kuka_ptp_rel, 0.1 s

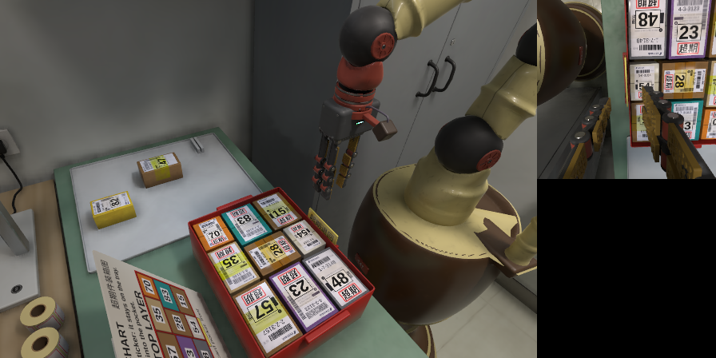R joints 2 -23 24 122 0 57 76, 356 -9 264, 0 0 -100, 98 22 0, 40. Torso joints 151. Base. Camera 657 395 672, -28 -71 -65, -94 33 5

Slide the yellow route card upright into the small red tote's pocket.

END
